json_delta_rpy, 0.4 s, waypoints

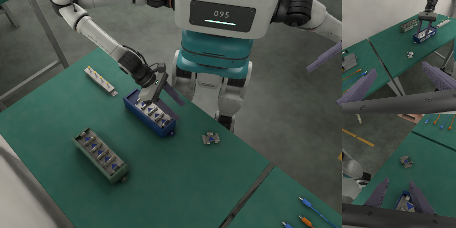R 356 -93 948, 8 64 -76, 99 -14 0, 56. L 298 343 1152, 45 -65 -61, -84 -53 -6, 128. Base. Camera 873 0 1790, -50 -12 -86, -22 98 -1

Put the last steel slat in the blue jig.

{"right": {"position": {"x": 13.3, "y": 67.5, "z": -13.8}, "rotation": {"roll": -1.5, "pitch": 0.0, "yaw": -26.3}}, "base": {"forward": -0.3, "left": 0.0, "turn_left": 0.0}}
